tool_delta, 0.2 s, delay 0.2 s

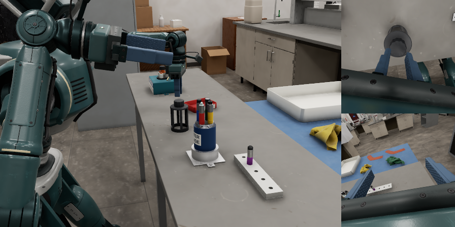R -20 104 610, 97 20 12, 11 3 -99, 110. L 15 393 1321, 0 100 -1, -21 -1 -98, 31. Base. Camera 553, -1 34 94, 100 4 0

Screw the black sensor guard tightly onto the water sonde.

R500500500 L501500504500500500500 B500500500
